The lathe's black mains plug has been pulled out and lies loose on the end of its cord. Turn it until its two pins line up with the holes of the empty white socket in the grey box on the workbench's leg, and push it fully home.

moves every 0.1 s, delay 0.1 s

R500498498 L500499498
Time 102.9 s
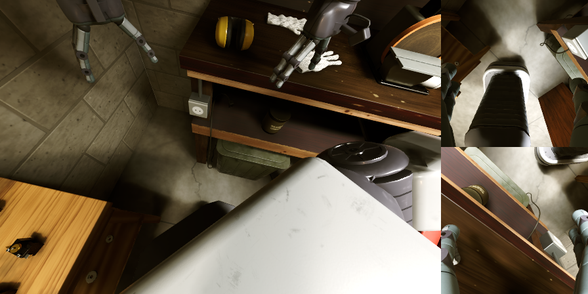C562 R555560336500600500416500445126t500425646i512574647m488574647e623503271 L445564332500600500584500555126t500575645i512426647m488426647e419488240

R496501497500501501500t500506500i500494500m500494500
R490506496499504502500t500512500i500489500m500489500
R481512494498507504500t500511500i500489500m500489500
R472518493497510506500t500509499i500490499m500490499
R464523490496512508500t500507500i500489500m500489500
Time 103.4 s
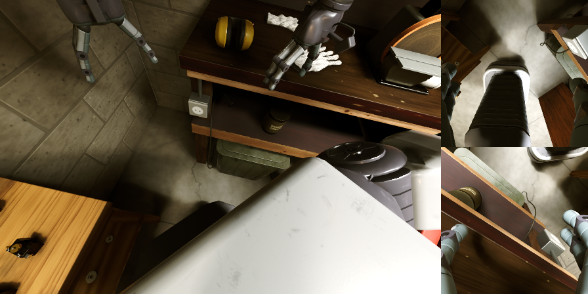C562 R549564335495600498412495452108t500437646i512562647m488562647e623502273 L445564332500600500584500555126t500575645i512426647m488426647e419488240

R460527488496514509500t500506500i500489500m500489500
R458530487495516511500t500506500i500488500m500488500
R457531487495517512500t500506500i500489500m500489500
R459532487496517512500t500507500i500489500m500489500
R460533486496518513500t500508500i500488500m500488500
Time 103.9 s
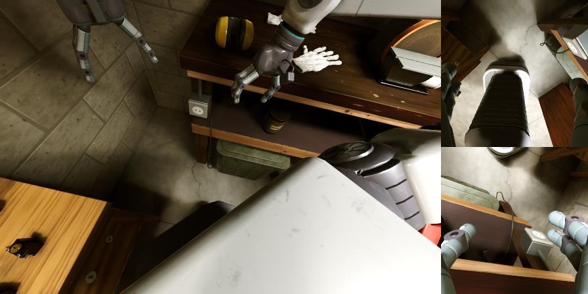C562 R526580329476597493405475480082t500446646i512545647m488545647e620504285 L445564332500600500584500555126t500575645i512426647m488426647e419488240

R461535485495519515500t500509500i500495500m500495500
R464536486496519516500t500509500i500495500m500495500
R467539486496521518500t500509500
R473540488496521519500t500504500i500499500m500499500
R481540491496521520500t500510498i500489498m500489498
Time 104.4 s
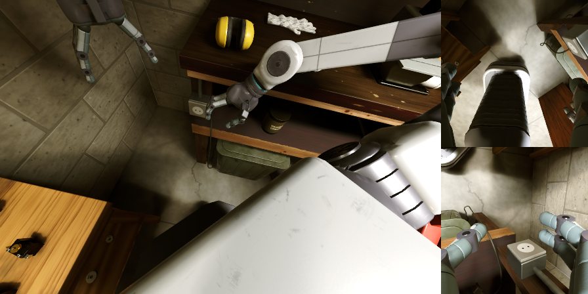C562 R506601323448585499416448517060t500459646i512536647m488536647e617508296 L445564332500600500584500555126t500575645i512426647m488426647e419488240

R487539496495521521500t500502500i500499500m500499500
R494537503495521520500t500508499i500495499m500495499
R499535510495522517500t500500501i500504501m500504501 L500498499
R502531515495524514500
R505527518495525512500
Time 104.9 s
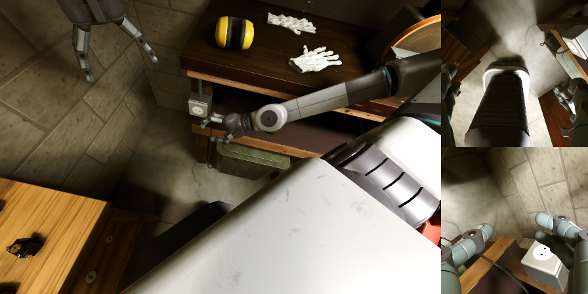C562 R500621325424563518453428551050t500466645i512533646m488533646e618525307 L445564332500600500584500555126t500575645i512426647m488426647e419488240

R508525521495527510500t500499500
R509521521495527508500
R510519523495527506500
R510517525495528506500
R511515526494528506500
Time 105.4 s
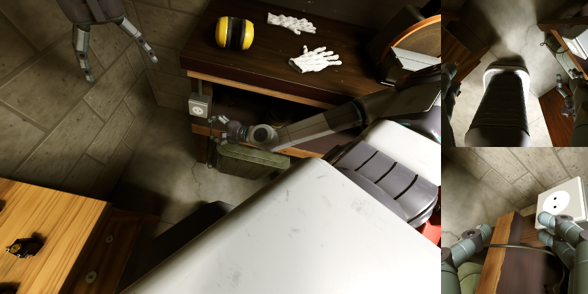C562 R505634339432554550497430571053t500464646i512535647m488535647e621546309 L445564332500600500584500555126t500575645i512426647m488426647e419488240

R512514527493528506500
R512512529493527506500
R512510531493527507500
R513509532493527508500
R514509531492526508500
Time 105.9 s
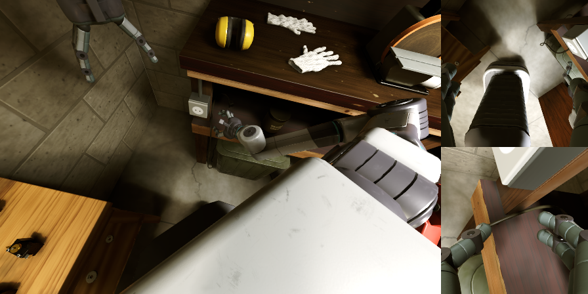C562 R513643355457555571543443570054t500464646i512535647m488535647e622566305 L445564332500600500584500555126t500575645i512426647m488426647e419488240

R515508533492526509500
R516508532492526510500
R517507531492526511500e492534488
R517506530493525512500e491542480
R518507528494523512500e488546475
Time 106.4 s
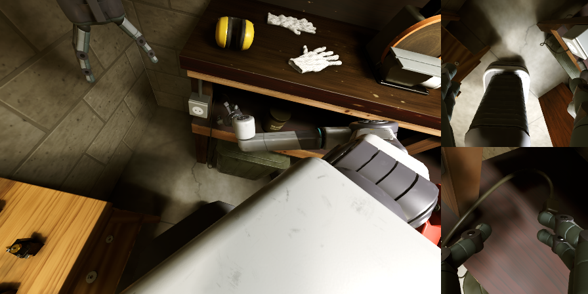C562 R522648374483562577581465546054t500464646i512535647m488535647e619582301 L445564332500600500584500555126t500575645i512426647m488426647e419488240

R517506524495521511500e485545475
R513503518496516509500e484538478
R510502512497512507500e484531481
R505500506499507504500e489519489
R502499501e494509496
